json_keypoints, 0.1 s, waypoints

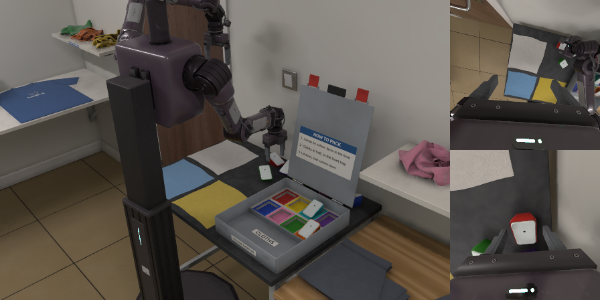R 561 -99 44, -1 0 -100, 98 -22 -1, 73. L 491 161 477, 0 0 -100, 0 -100 0, 110. Base. Camera -971 -1297 1137, 62 62 -48, 68 -73 -6
{"right": {"points": [561.9, -99.0, 163.6, 515.8, -89.1, 43.9, 606.7, -109.6, 43.4]}, "left": {"points": [491.6, 161.5, 597.4, 491.5, 96.4, 477.4, 491.5, 226.4, 477.4]}, "base": [0.0, 0.0, 0.000]}

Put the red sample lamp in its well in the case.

{"right": {"points": [560.0, -100.0, 150.3, 514.6, -89.7, 30.2, 605.4, -110.5, 30.3]}, "left": {"points": [491.4, 160.9, 597.6, 491.4, 95.9, 477.6, 491.4, 225.9, 477.6]}, "base": [-0.2, -0.2, 0.000]}
